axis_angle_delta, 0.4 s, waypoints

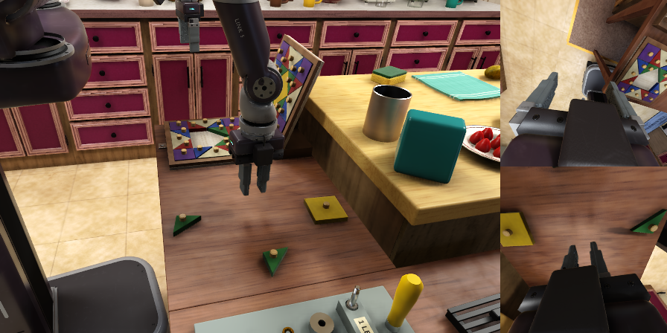R 402 -301 66, -1 0 -100, -100 9 1, 26. L 450 282 196, 1 0 -100, 0 -100 0, 94. Base. Camera 132 -820 502, 37 74 -55, 91 -42 5

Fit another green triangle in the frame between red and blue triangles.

right position: -2.2 -13.4 -1.0; rotation: -0.97 0.21 -0.06 0.6
left position: 0.0 0.0 0.0
base: 0.0 0.0 0.0
